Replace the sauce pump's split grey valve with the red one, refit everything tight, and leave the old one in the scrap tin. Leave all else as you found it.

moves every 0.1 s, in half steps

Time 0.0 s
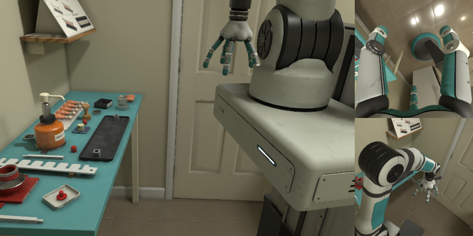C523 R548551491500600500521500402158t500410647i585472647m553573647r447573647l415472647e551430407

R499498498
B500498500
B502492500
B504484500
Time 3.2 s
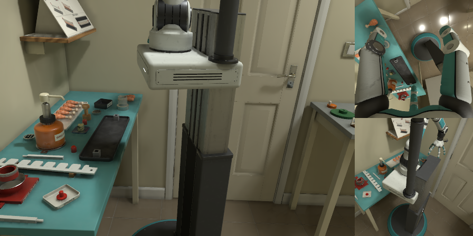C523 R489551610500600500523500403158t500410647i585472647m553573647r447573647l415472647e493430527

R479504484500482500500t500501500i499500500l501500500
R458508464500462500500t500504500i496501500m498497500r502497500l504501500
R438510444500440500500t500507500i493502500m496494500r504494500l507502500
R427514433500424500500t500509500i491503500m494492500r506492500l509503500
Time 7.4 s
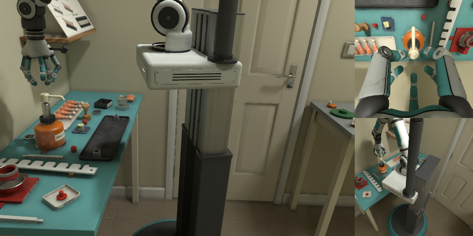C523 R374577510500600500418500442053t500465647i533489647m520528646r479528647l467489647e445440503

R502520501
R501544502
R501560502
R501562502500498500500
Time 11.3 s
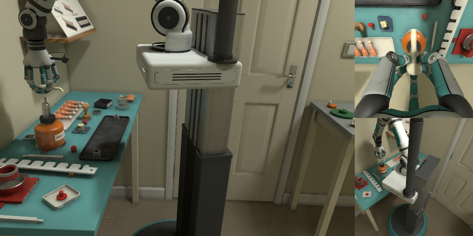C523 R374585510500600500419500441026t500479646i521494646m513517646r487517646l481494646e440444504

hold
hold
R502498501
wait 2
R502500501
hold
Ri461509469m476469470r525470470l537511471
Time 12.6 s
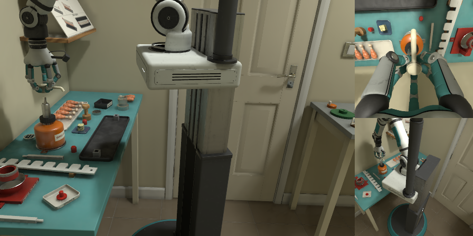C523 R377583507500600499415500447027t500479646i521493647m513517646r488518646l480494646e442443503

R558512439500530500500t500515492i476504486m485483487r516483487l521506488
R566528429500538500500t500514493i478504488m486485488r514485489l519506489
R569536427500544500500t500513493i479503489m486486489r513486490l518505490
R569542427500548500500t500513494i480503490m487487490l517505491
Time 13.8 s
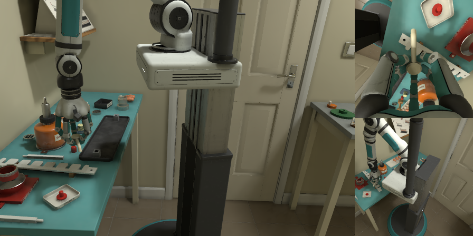C523 R421614460500600500414500551028t500478646i521493647m513517646r487518646l480493647e439450472

R562556438498548499500
R549548449498538499500
R536538464500528500500
R529530468500524500500
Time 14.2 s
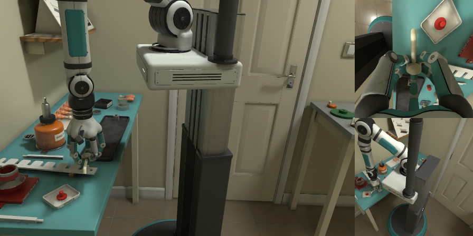C523 R430623451500600500428500570028t500478646i521493647m513518646r487518646l480493647e438459457

R528532466499524502500
R533544461498526499500
R533552463498526499500i483503491m489489493r510489493
R521552477496518499500
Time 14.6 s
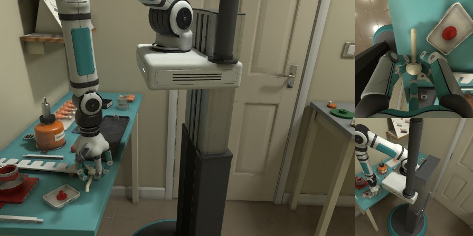C523 R437633443500600501443499582028t500478646i521493647m513518646r487518646l480493647e440469445

R510546492496510499500
R504534501
R501522502
hold
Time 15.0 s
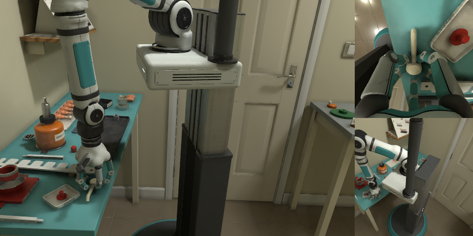C523 R438642441501600500447501585028t500478646i521493647m513518646r487518647l480493647e438477441

hold
hold
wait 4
R499498502
hold
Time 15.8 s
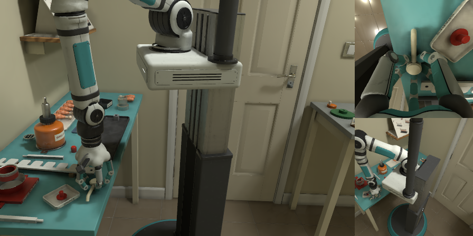C523 R438642441501600500447501585028t500478646i521493647m513518646r487518647l480493647e437477441

hold
R501500502t500510495i484502492m491490493r509489493l513505493
Rt500505498i493501497m496495497r504495497l506502497
Rt500499500i500501500m500500501r500500501l500499500
R501496502i501500500m500501500r500501500
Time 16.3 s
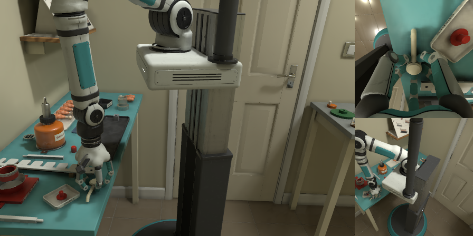C523 R438642441501600500447501585029t500477647i522493647m514518647r487518647l479493647e437477441

Rm500501500r500501500l499500500
R501492502t500499499i500499499r500501499
R501476502t500498499i501499499m501501499r499501499l498500499
R501454504500502500500t500494499i506498499m503505499r496505499l494498499
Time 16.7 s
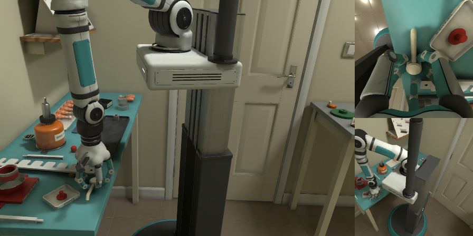C523 R438640441500600500447501585033t500475646i523492647m514519647r486520647l477492647e438475442

R495430511500514500500t500491501i509497500m505508500r495507500l490497500
R484412521502528501500t500489501i510497500m507509500r494509500l489496500
R469412537502538501500t500489500i511497500m507509500r493509500l489496500
R458418549500546500500t500490500i510497500m507509500r493509500l490497500
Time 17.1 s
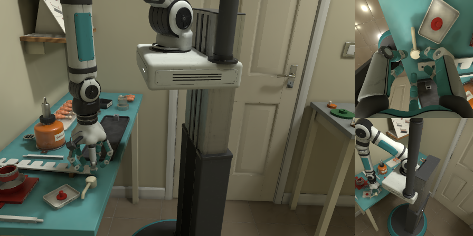C523 R434623446500600500463500593055t500463647i534489646m521528646r480528646l466489647e442459453

R450426557500552500500
R446432562500554500500
R443440568500556500500
R440444569500558500500l499500500
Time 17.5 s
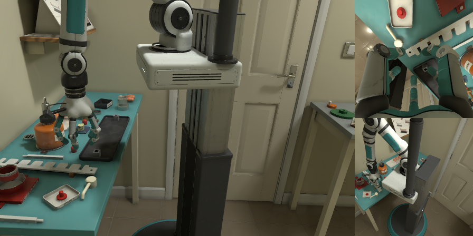C523 R422608458500600499503501600069t500457647i540487646m525535646r475534646l460487647e444446471

R438446569500560500500
R438450570502562501500
R437454572502562499500
R437456574500560500500
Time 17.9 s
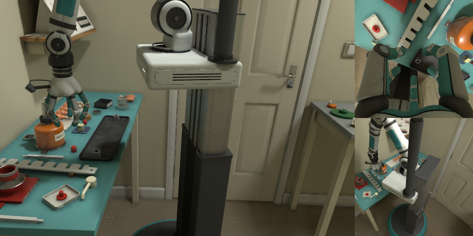C523 R408597473500600499548500588070t500457647i541487646m525535646r475535646l459487647e446441485

R436460576502560501500
R434464576502560501500
R432468575502558501500
R432474577502556501500
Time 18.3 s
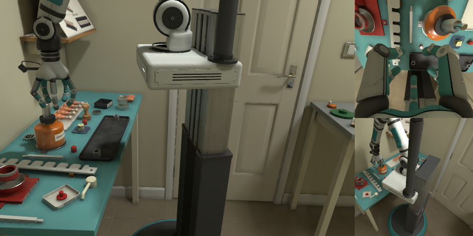C523 R393589489500600499582500558070t500457647i541487646m525535646r475535646l459487647e446440494

R431484579500554500500
R434494578500550500500
R442512570502544501500
R452532556502536501500
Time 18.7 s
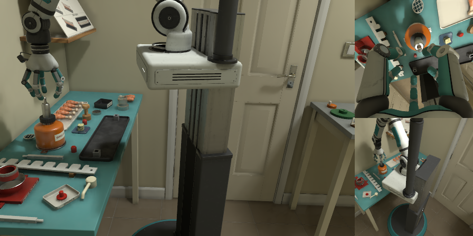C523 R378588506501600499597499523070t500457647i541487646m525535646r475535646l459487647e440444502

R473560532502526501500
R490582514501516502500
R499588502
R502580499
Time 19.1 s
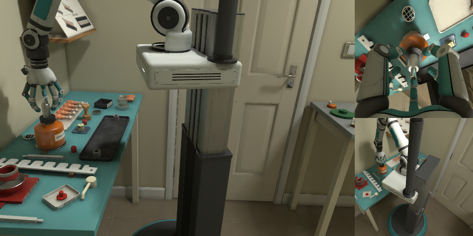C523 R374604510500600500600500509070t500457647i541487646m525535646r475535646l459487647e428455505

R504560499
R502540501500500500500
R502520501
R502506501
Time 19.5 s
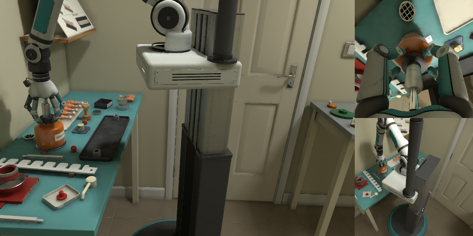C523 R374614510501600500600499509070t500457647i541487646m525535646r475535646l459487647e423462505

hold
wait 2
Rt500502500i499500500m499499500r501499500l502501500
Rt500505500i495501500m497496500r503496500l505502500
Rt500508500i492502500m495494500r505493500l508503500
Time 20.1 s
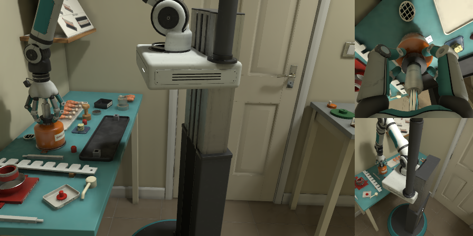C523 R374615510501600500600499509064t500460647i538487646m524533646r476532646l462488647e423462505

Rt500510500i490503500m494492500r506492500l510503500
Rt500511500i489504500m493491500r507491500l511503500
Rt500502500i499501500m498497500r500501500l501500500
Rt500510495i485505493m491487493r510486493l516505492
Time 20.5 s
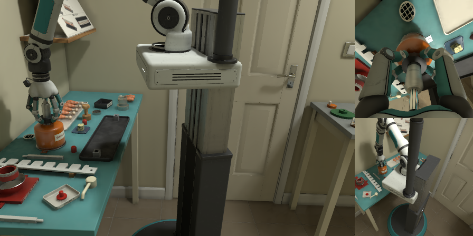C523 R374614510500600500600500509054t500466648i533489647m521529648r479529647l467490648e423462505

Rt500522489i470510483m481474483r519473483l531510482
R502498501500492500500t500530482i460513473m476466473r525465473l541513472
R502496501499456502500t500529484m476467475l539513474
R502496501499418502500i462513475m477467475r524467475
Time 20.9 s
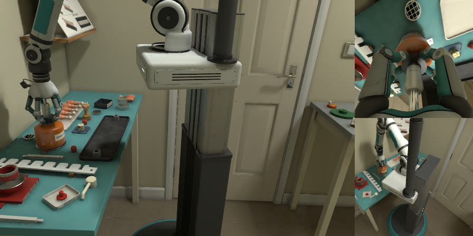C523 R374615510500600500595500531051t500468646i531489646m519528646r480527646l469490646e423462505

R502496501500400500500
R502496501500396500500
R501496502499396502500
R501496502499396502500
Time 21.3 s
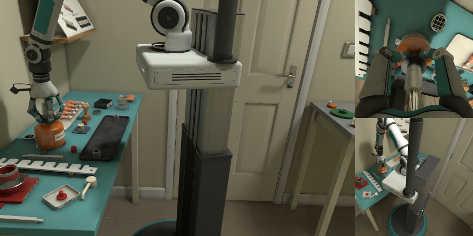C523 R374615510500600500546500589051t500468646i531489646m519528646r480527646l469490646e423462505

R501496502499396502500
R501496502500396500500
R501496502500396500500
R499496502499396502500
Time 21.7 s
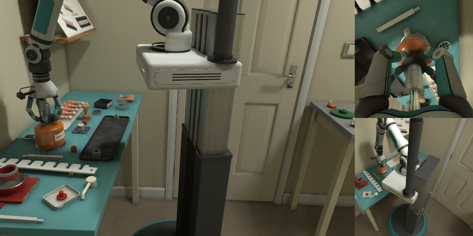C523 R375615510501600500469500595051t500468646i531489646m519528646r480527646l469490646e423462505

R499496502499396502500
R499496502499396502500
R499496502499396502500
R499496502500396500500
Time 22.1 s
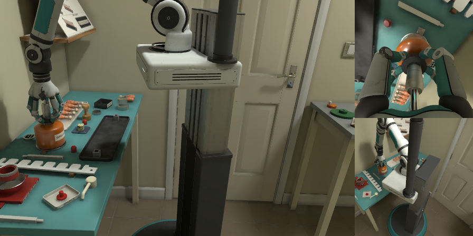C523 R375614510500600500411500546051t500468646i531489646m519528646r480527646l469490646e423462505

R499496502500396500500
R499496502499396502500
R499496502498396501500m478466476l538514475
R500496500500396500500
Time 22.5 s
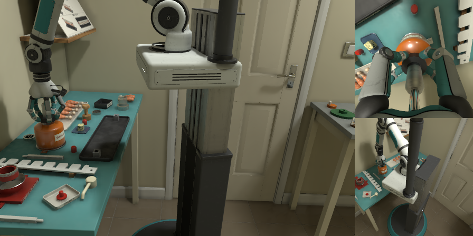C523 R375614510500600500405500469051t500468646i531489646m520528646r480527646l469490646e423462506

R500496500500396500500
R500496500500396500500
R500496500500396500500
R500496500500394500500
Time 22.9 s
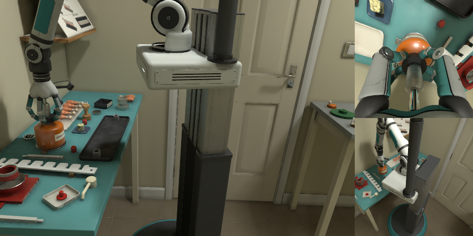C523 R375614510500600500455500411051t500468646i531489646m520528646r480527646l469490646e423462505

R500496500498396499500
R500494500498396499500i463514475l538513475
R500496500500396500500
R501496498500396500500
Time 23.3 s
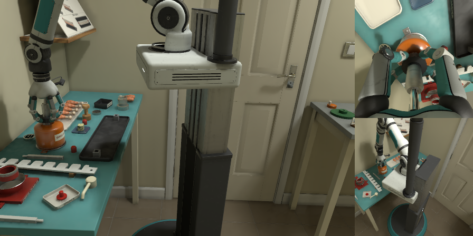C523 R374614510500600500531500405051t500468646i531489646m520528646r480527646l469490646e423462506

R502494499500396500500
R502496501500396500500
R502496501500396500500
R502494501500402500500
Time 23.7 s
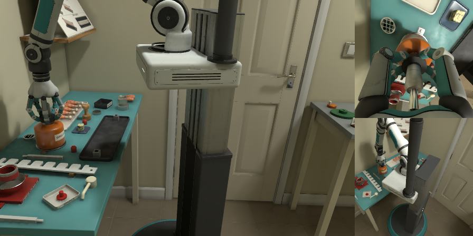C523 R374614510500600500584500446051t500468646i531489646m520528646r480527646l469490646e423462506

R502496501500438500500
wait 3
Ri463515475m478466475
hold
R504494501
hold
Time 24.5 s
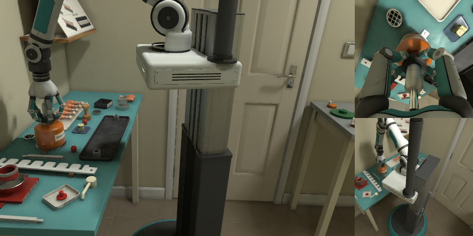C523 R374614510500600500596500471051t500468646i531489646m520528646r480528646l469491646e423462506

hold
R502498501
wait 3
Rt500518492i476510488m485478488r515478488l525508488
Rt500503499i495502499m497496499r503496499l505502499
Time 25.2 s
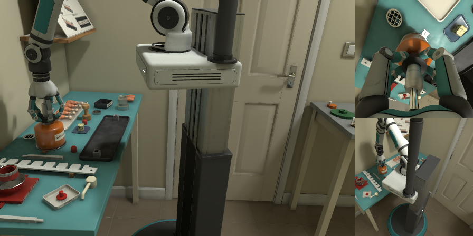C523 R374614510500600500596500471051t500468646i532489646m520528646r480528646l469490646e423462506

Rt500499500i500500501m500500501r500500501l499500500
Ri500500499m500500499r500500499
Rt500500499i500500499m500500499r500500499
Rt500500499i500500499m500500499r500500499l500500499
Rt500497500i503499500m502502500r498503500l497499500
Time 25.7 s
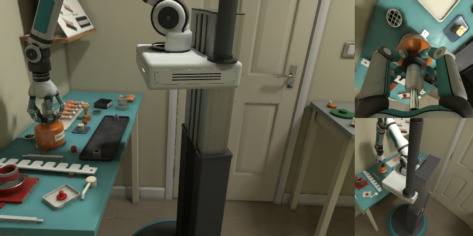C523 R374614510500600500596499471056t500465646i534488646m522530646r479530646l466490646e423462505

Rt500494500i505499500m503504500r497504500l494498500
Ri505499500m503504500r497504500
Rt500497500m502502500r499502500
R504498501500506500500i501500500l499499500
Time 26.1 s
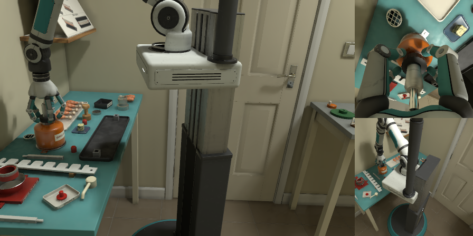C523 R374614510500600500595500470066t500460646i539487646m524534646r476534646l461488646e423462505

R504496499500520500500m500499500
R504494499500542500500
R504496499500572500500
R502498501500594500500
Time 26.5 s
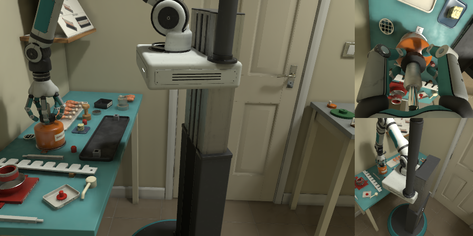C523 R375614510500600500576499434066t500460646i539487646m524533646r476534646l461487646e423461505

R502498501500602500500
R502498501500604500500
R502498501500604500500
R502498501500604500500
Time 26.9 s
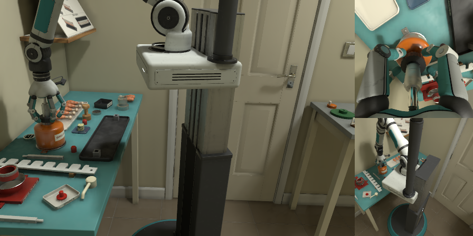C523 R375614510500600500507500400066t500460646i539487646m524533646r476534646l461487646e423461505

R502498501500602500500
R502498501500602500500
R502498501500604500500
R502498501500604500500
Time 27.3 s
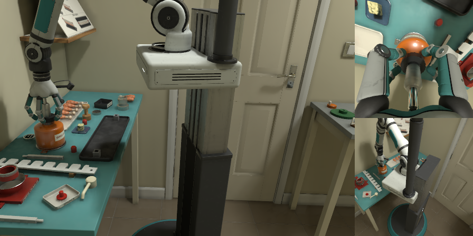C523 R375613510500600500435500424066t500460646i539487646m524533646r476534646l461487646e423461505

R502498501500604500500
R502498501500604500500
R502498501500604500500
R502498501500604500500
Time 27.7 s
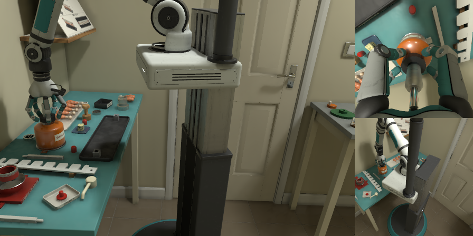C523 R375613510500600500400500492066t500460646i539487646m524533646r476534646l461487646e423461505

R502500501500602500500
R502500501500602500500
R502498501498604499500
R502498501498604499500
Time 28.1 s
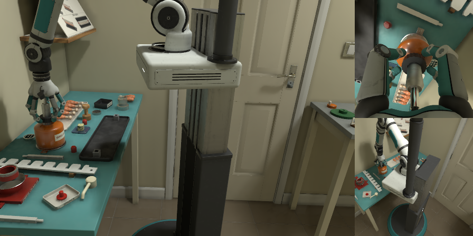C523 R375614509500600500424501565066t500460646i539487646m524533646r476534646l461487646e423461505

R501498502500604500500
R501498502500604500500
R502498501500604500500
R502498501500604500500
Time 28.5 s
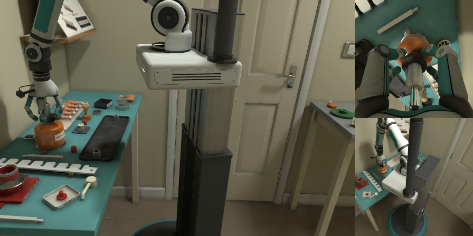C523 R375613510500600500492500600066t500460646i539487646m524533646r476534646l461487646e423461505

R502498501500602500500
R502498501500602500500
R502498501500604500500
R502498501500604500500
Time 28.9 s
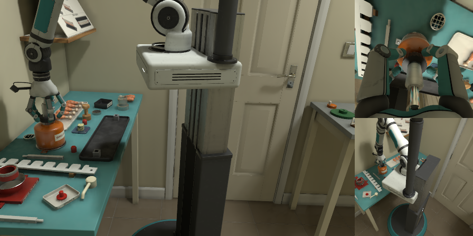C523 R375613510500600499565500576066t500460646i539487646m524533646r476534646l461487646e423461505

R504498501500604500500
R504500501500604500500
R502500501500598500500
R500498500500564500500
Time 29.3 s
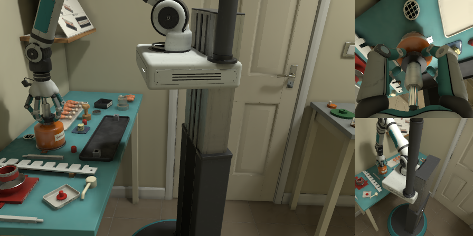C523 R375614510500600499599500514066t500460646i539487646m524533646r476534646l461487646e423461505

R502498501500524500500
R502498501
hold
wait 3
R502500501
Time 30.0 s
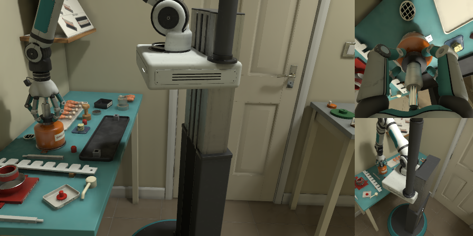C523 R375614510500600499600500509066t500460646i539487646m524533646r476534646l461487646e423461505

hold
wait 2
Rt500502500i498501500m498498500r501498500l503501500
Rt500505500i494502500m496496500r503495500l506502500
Rt500508500i491503500m495493500r505492500l509503500
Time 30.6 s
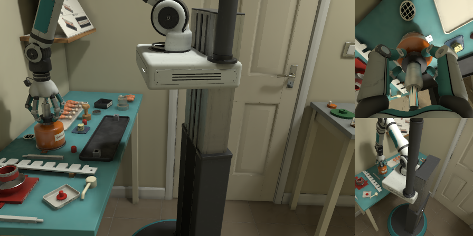C523 R375614510500600499600500509061t500462646i537488646m523531646r477532646l463488646e423461505

Rt500510500i490503500m494492500r506491500l510503500
Rt500502499i494502498m497496498r503496498l505501498
Rt500513494i479507490m488483491r511484491l519506491
Rt500524487i465511478m480471479r520473480l533510479
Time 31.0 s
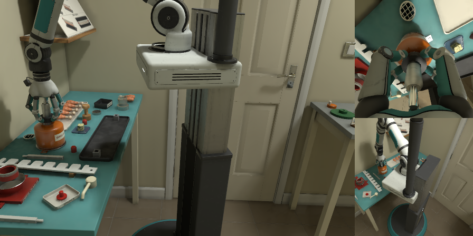C523 R375614510500600500600500509052t500465646i534489647m520528646r480527646l468490646e423461505

Rt500528485i461513474m477468476r522470477l537512476
R502498501500480500500i462513475l536512477
R502498501500440500500m478469477r521471479
R502498501500408500500t500526486m479468477
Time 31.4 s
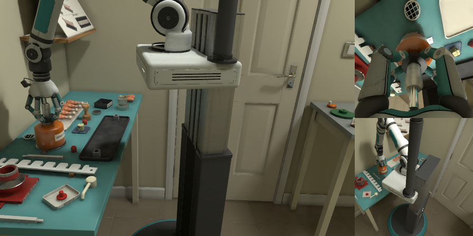C523 R375614510500600499596500529050t500467645i533489646m519528645r480526645l469490645e423462505

R502498501500398500500r522471478
R502496501502396501500
R502496501499396502500
R502498501499396502500
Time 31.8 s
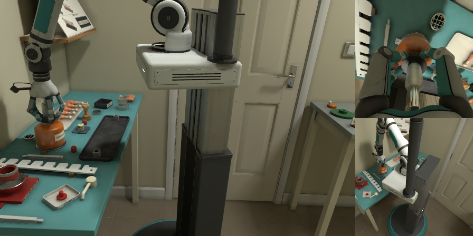C523 R375614510500600500547500588050t500467645i533489646m519528645r481526645l469490645e423461505

R502498501500396500500
R502496499500396500500m480467477
R502496499499396502500
R502498499499396502500
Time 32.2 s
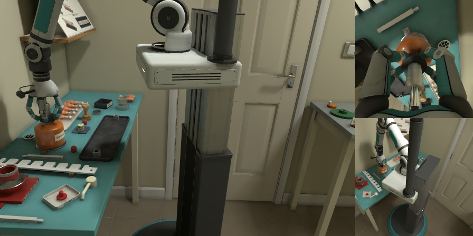C523 R375614510500600500471500596050t500467645i533489646m519528645r481526645l469490645e423461505

R502498499500396500500
R502496499500396500500r523472479l535511478
R502496499500396500500
R502498499498396499500
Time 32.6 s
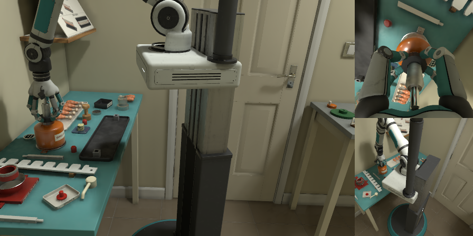C523 R375614510500600501412500547050t500467645i533489646m519528645r481526645l469490645e423461505

R503498497498396499500
R503496497499396502500
R503496497499396502500
R503498497498396499500i463513476m481466477
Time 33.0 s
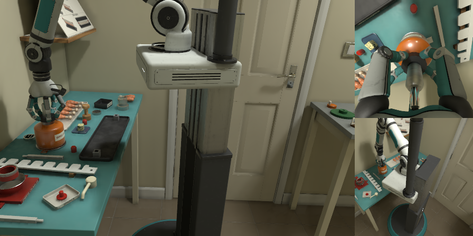C523 R375613510500600500404500471050t500467645i532489646m519528645r481526645l469490645e423461505

R505498497498396499500
R505496497500396500500
R505498497500396500500
R505498497500396500500
